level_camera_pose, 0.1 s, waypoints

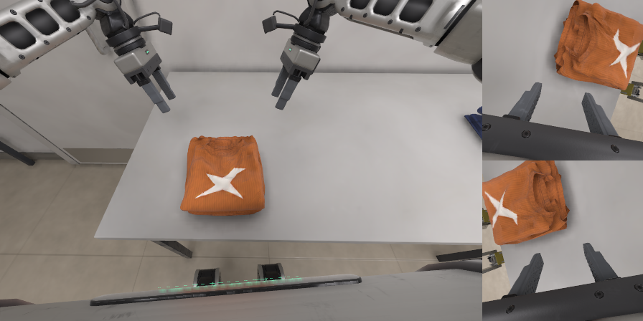R 97 284 399, -30 94 -19, 0 19 98, 63. L -189 284 387, 32 93 -16, 9 -19 -98, 63. Base. Head -4 55. Camera 1273, 0 82 57, 100 0 0
R524571350470594481500519598063 L453571347532593484509481402063 B500500500 E500500

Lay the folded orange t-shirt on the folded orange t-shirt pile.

R533563346474596488496512599067 L444563341530594486508483402067
